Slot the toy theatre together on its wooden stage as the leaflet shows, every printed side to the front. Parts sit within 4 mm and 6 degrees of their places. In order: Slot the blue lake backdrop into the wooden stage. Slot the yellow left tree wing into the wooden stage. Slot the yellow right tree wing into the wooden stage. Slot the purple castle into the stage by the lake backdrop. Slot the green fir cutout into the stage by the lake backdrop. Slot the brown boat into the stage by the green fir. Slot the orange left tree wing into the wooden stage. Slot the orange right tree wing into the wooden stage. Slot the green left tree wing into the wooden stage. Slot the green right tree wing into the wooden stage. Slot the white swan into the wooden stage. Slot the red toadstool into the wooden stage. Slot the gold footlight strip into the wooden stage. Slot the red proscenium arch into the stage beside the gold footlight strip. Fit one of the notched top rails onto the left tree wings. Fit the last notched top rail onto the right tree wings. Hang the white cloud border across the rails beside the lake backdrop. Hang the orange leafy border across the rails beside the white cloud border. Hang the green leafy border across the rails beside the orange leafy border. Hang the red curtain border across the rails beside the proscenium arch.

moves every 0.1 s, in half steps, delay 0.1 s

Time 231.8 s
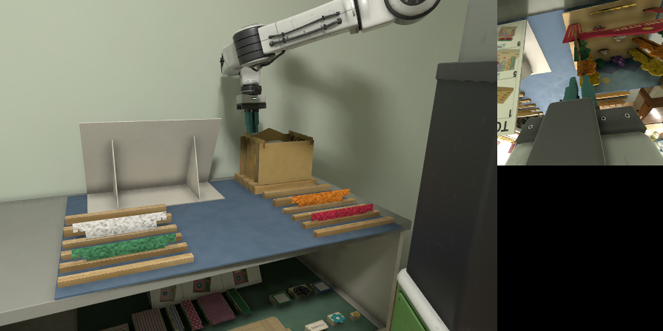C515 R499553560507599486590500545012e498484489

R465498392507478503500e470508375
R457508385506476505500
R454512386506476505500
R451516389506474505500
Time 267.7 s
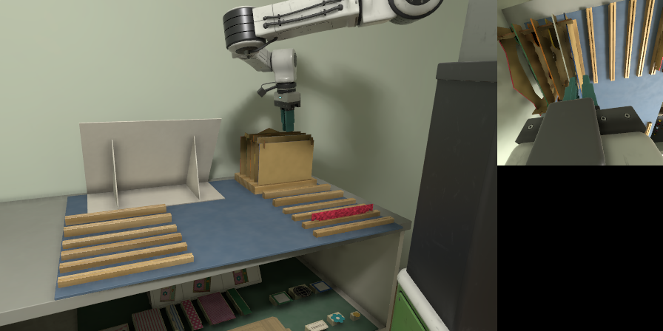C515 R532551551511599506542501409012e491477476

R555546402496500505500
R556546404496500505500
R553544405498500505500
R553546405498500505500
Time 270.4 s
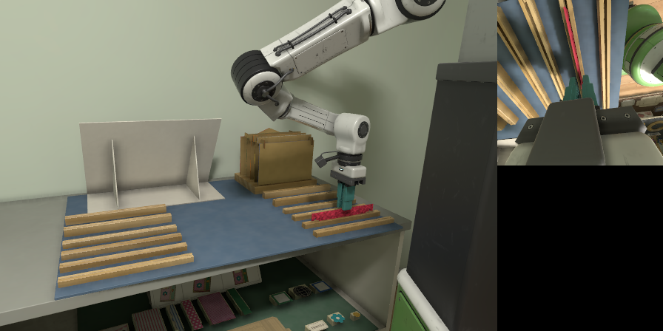C515 R567595488500600500541500409012e499504451

R500506500
hold
hold
R500498500500500500488
hold
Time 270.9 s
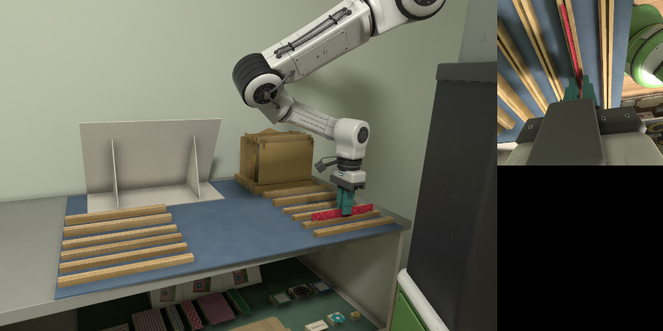C515 R567598488500600500541500409012e500505451

hold
hold
hold
hold
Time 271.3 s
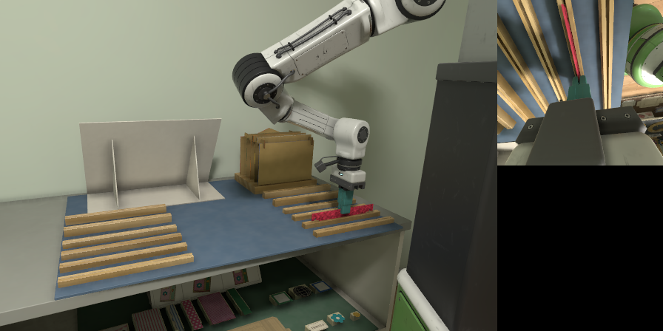C515 R567598488500600500541500409001e500505451

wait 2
R500478500e496492494
R499454502e492484492
R495444506500494500500
R493446516500484500500
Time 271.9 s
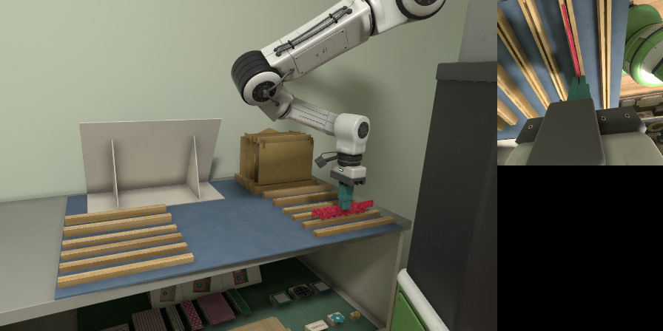C515 R567593488500600500541500409001e499503450

R480442539500462500500
R471434561500442500500
R463428573500430500500
R461426579500426500500e513524495
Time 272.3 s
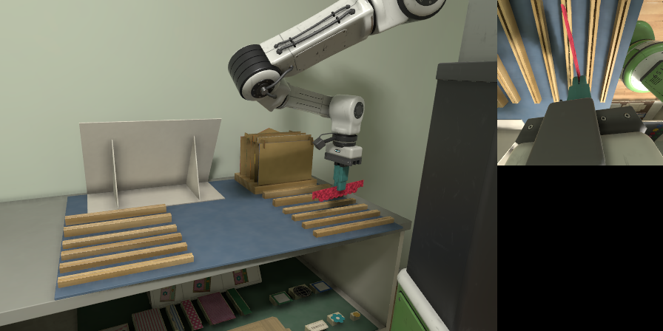C515 R563580496500600501563500422001e498501448

R459424582500424500500
R459424582500422500500
R460424581500422500500
R458424580500424500500e491482564
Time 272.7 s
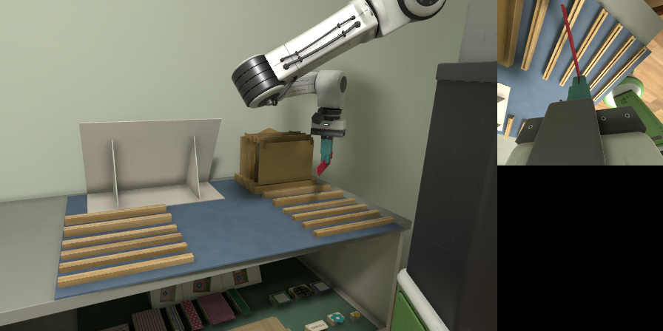C515 R554564513500600500594500466001e500506449

R460424581499424502500e470444578
R460426581499426502500e466428577
R464438576502430501500e479442563
R465452574502432501500e493468551
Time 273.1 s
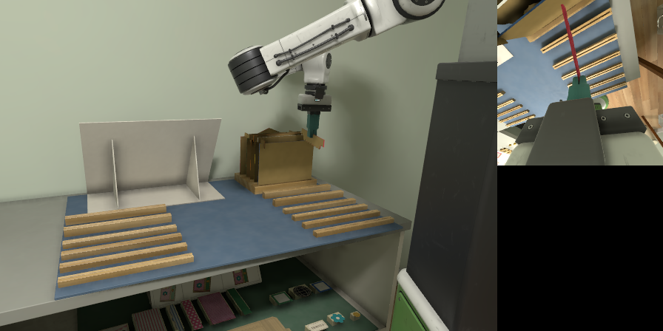C515 R546548529500600499598500521001e496498464

R466470572500432500500e496472549
R463484573500432500500e497468547
R461492577502428501500e504482545
R461496579502426501500e512498547
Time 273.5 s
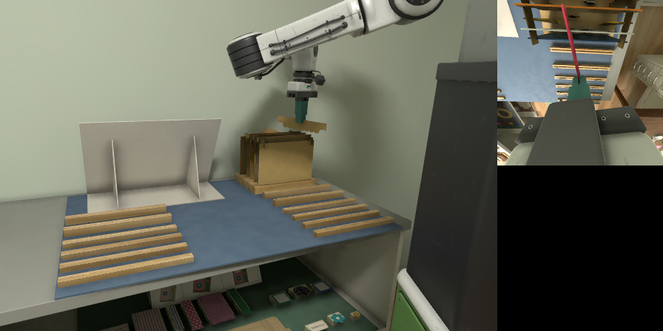C515 R538541545500600499575500566001e495490475

R461500579502426501500e516504549
R459500578502424501500e519504550
R459500578502424501500e520500553
R461500579502426501500e523496556
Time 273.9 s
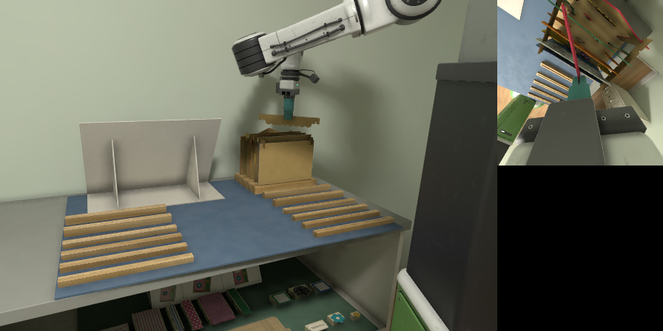C515 R530540562500600500530500596001e498490486

R461500577502428501500e525494557
R464504571502432501500e526494555
R470516559501444503500e524498544
R476528544501460503500e521504531
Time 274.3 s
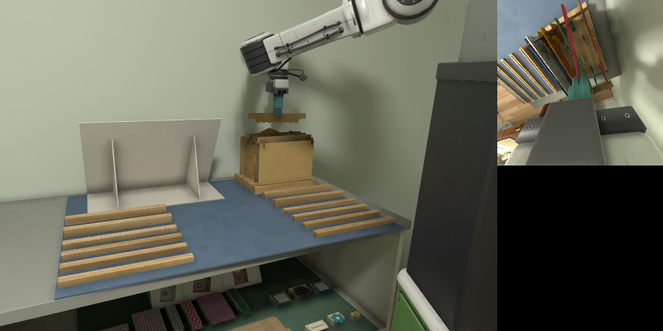C515 R522541578501600500477500597001e504489498

R488536523502478501500
R494538508502492501500
R497528501
R500516500500500500500
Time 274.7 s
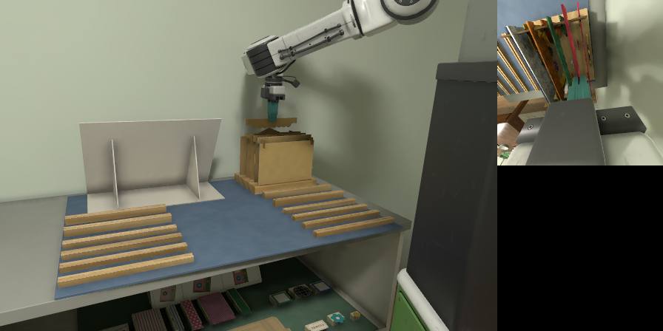C515 R518547584500600500458500591001e507491502

hold
hold
hold
hold
hold
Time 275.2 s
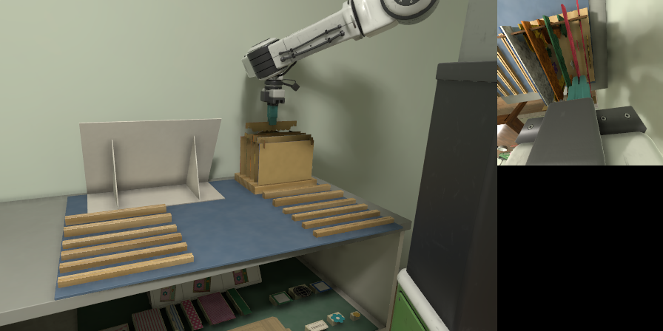C515 R518550584500600500458500591001e508492502

R501508498
R501516498
R500518500
R500516500
R501518498
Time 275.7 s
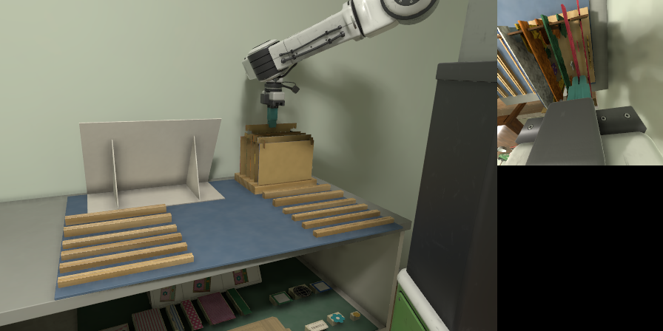C515 R518552584500600500458500591001e508493502

R501522498
R500524500
R500522500
R500514500
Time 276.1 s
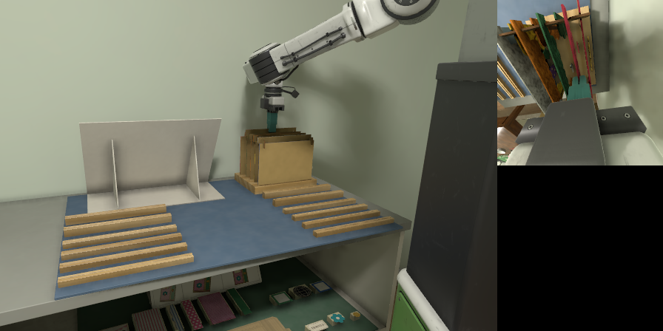C515 R518557584500600500458500591001e509495502

hold
hold
R500500500500500500510
R500500500500500500507
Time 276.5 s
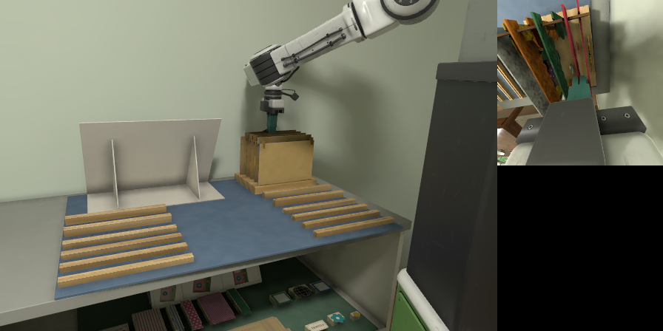C515 R518559584500600500458500591001e510496502

hold
hold
hold
hold
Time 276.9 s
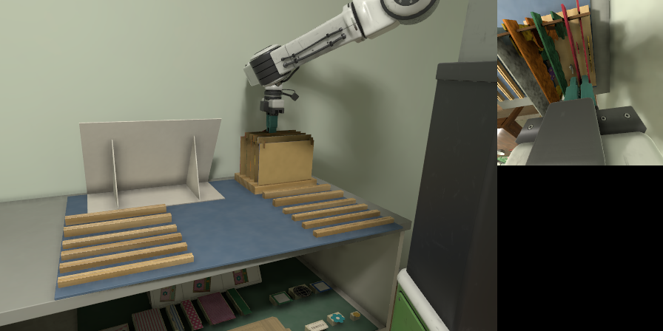C515 R518559584500600500458500591011e510496502

hold
hold
R501486498
R501472498e491482500
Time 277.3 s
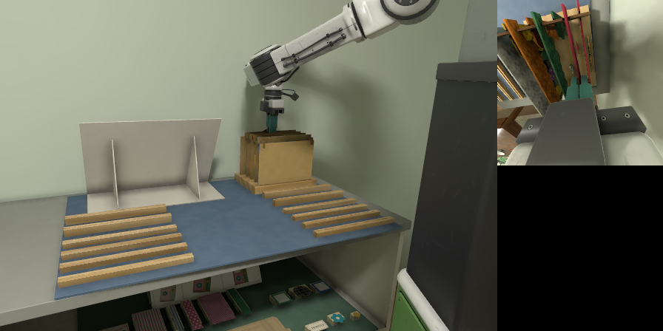C515 R518559584500600500458500591006e510496502

R500466500
R500468500
R500480500
hold
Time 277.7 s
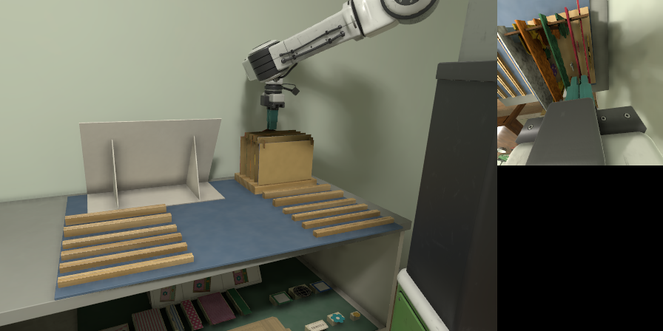C515 R518553584500600500458500591006e508493502

hold
R504480491500500500540
R510458478500500500540
R523446453500500500540
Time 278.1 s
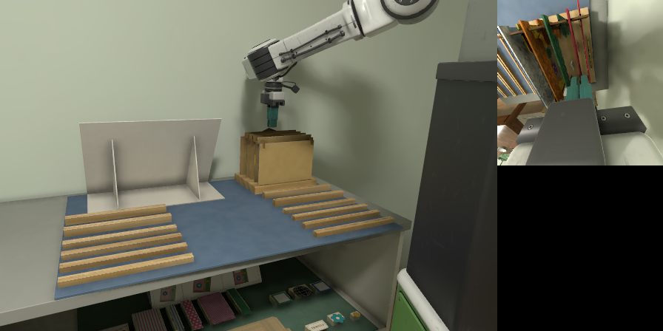C515 R519550584500600500458500591006e508492502

R535450430500500500540e470498449
R543458414500500500540e470506439
R543464408500500500540e469496438
R545470408498500499540e467480442
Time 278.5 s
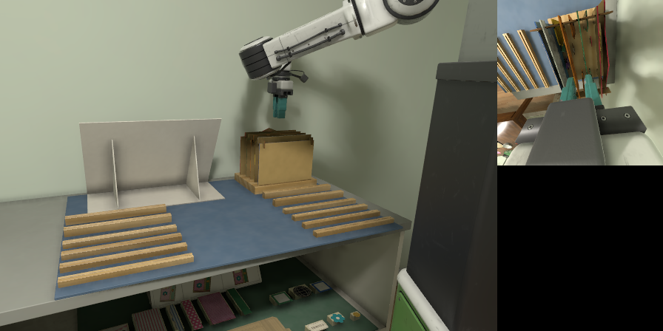C515 R526539568499600501458499591030e500492488

R541474413498500499540e466462448
R531480435498500499540e477470463
R520486459498500499540e488488477
R512494479498500499532e496498489
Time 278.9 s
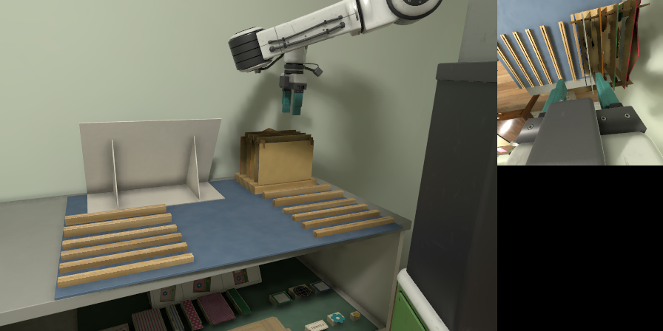C515 R533534553499600501458499591062e495487480

R505498489
hold
hold
hold
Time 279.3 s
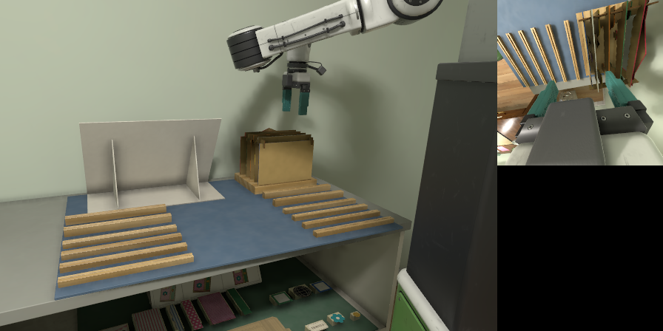C515 R534534550499600500458499591094e495487479

hold
hold
hold
R501498498
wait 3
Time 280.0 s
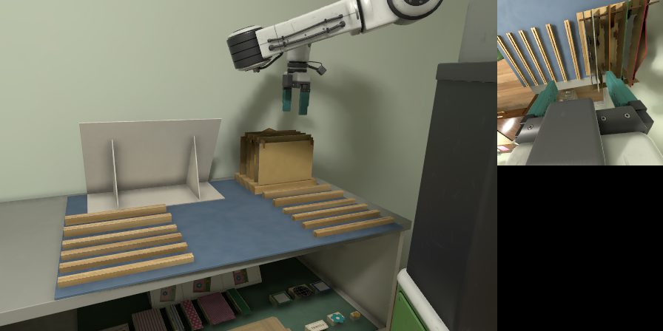C515 R534534550499600500458500591094e495487479

hold
hold
hold
hold
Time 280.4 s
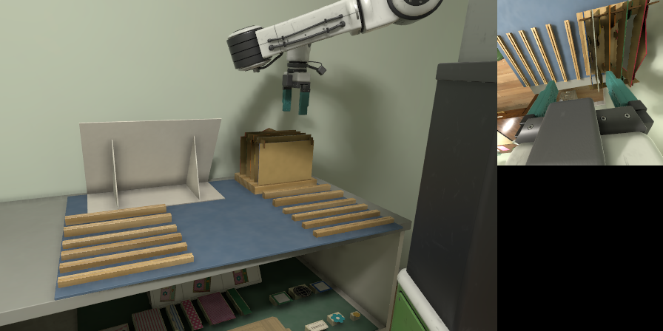C515 R534534550499600500458500591094e495487479

hold
hold
hold
hold
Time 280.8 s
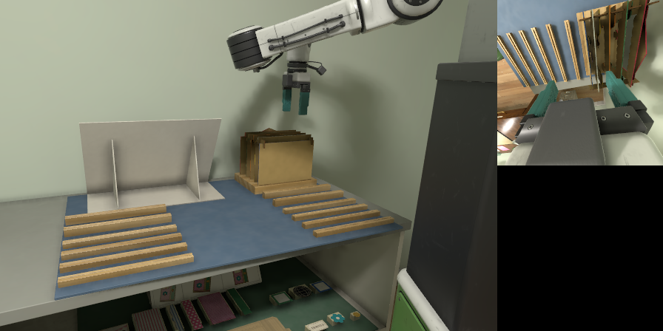C515 R534534550499600500458500591094e495487479

done
